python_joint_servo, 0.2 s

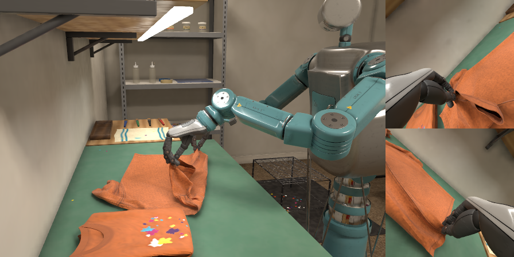R joints 50 17 -51 98 3 -80 52, 598 -83 45, 21 0 -98, 98 -1 21, 0, tips 15 39 125, 22 51 126, 4 45 123. L joints 66 39 -54 91 28 -67 48, 668 252 106, 21 2 -98, -97 -8 -21, 0, tips 16 -51 123, 20 -65 125, 5 -39 121. Torso joints 255. Base. Camera 628 1109 414, -1 -97 -24, -100 1 0
right.servo_j([0.873, 0.297, -0.888, 1.714, 0.056, -1.389, 0.914])
right.gripper.move(0.000)
right.move_thumb(0.015, 0.039, 0.125)
right.move_index(0.022, 0.051, 0.126)
right.move_middle(0.004, 0.045, 0.123)
left.servo_j([1.151, 0.684, -0.941, 1.580, 0.495, -1.169, 0.844])
left.gripper.move(0.000)
left.move_thumb(0.016, -0.051, 0.123)
left.move_index(0.020, -0.065, 0.125)
left.move_middle(0.005, -0.039, 0.121)
torso.move(0.255)
base.move(0.000, 0.000, 0.000)

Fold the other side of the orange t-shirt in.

right.servo_j([0.877, 0.293, -0.887, 1.699, 0.056, -1.378, 0.912])
right.move_thumb(0.019, 0.073, 0.109)
right.move_index(0.019, 0.028, 0.115)
right.move_middle(0.005, 0.040, 0.120)
left.servo_j([1.153, 0.651, -0.945, 1.513, 0.475, -1.129, 0.836])
left.move_thumb(0.019, -0.076, 0.110)
left.move_index(0.020, -0.046, 0.118)
left.move_middle(0.005, -0.038, 0.120)
